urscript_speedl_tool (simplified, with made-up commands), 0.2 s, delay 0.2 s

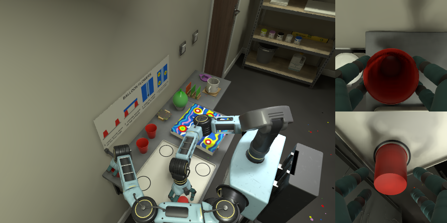R 66 1005 401, 10 97 -24, 88 2 48, 62, tips 18 -39 131, 19 39 131, -19 39 131, -19 -39 131. L -279 1027 584, -29 94 18, 52 -1 85, 55, tips 19 36 131, 19 -36 131, -19 -35 131, -19 36 131. Base. Camera 1095, 0 71 70, 100 1 0

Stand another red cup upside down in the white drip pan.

right: speedl(in_tool([0.206, 0.039, -0.139, 0.98, -0.01, -0.26]), a=5)
right: rq_move(112)
right: set_thumb([0.000, 0.000, 0.000])
right: set_index([0.000, 0.000, 0.000])
right: set_middle([0.000, 0.000, 0.000])
right: set_ring([0.000, 0.000, 0.000])
left: speedl(in_tool([0.003, 0.055, -0.122, -0.46, -0.02, -0.14]), a=5)
left: rq_move(162)
left: set_thumb([0.000, 0.000, 0.000])
left: set_index([0.000, 0.000, 0.000])
left: set_middle([0.000, 0.000, 0.000])
left: set_ring([0.000, 0.000, 0.000])
set_base([0.000, 0.000, 0.00])
